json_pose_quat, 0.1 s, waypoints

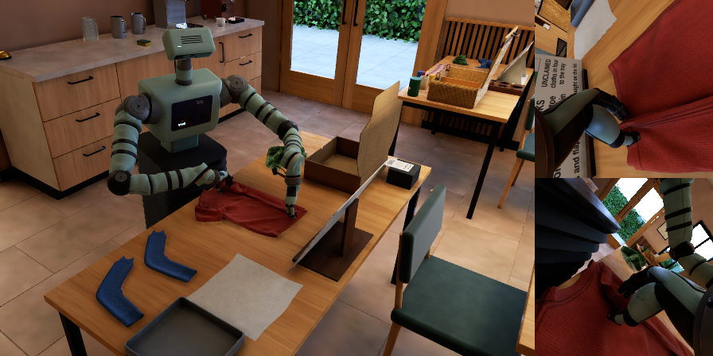R 319 22 33, -10 30 -95, -28 91 32, 32, tips 13 17 104, 18 61 105, 3 62 105. L 611 142 29, -9 31 -94, -66 69 30, 31, tips 13 -18 105, 18 -61 105, 3 -61 105. Base. Camera 1613 -800 968, -67 55 -50, 62 78 2
{"right": {"position": [0.319, 0.022, 0.033], "rotation": [0.028, 0.148, -0.976, -0.158], "gripper": 0.032, "thumb": [0.013, 0.017, 0.104], "index": [0.018, 0.061, 0.105], "middle": [0.003, 0.062, 0.105]}, "left": {"position": [0.611, 0.142, 0.029], "rotation": [0.013, -0.356, 0.920, 0.166], "gripper": 0.031, "thumb": [0.013, -0.018, 0.105], "index": [0.018, -0.061, 0.105], "middle": [0.003, -0.061, 0.105]}, "base": [0.000, 0.000, 0.000]}

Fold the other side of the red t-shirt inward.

{"right": {"position": [0.323, 0.012, 0.032], "rotation": [0.016, 0.149, -0.985, -0.086], "thumb": [0.013, 0.016, 0.104], "middle": [0.003, 0.061, 0.105]}, "left": {"position": [0.613, 0.130, 0.025], "rotation": [0.006, -0.360, 0.931, 0.061], "index": [0.018, -0.062, 0.105], "middle": [0.004, -0.062, 0.105]}}
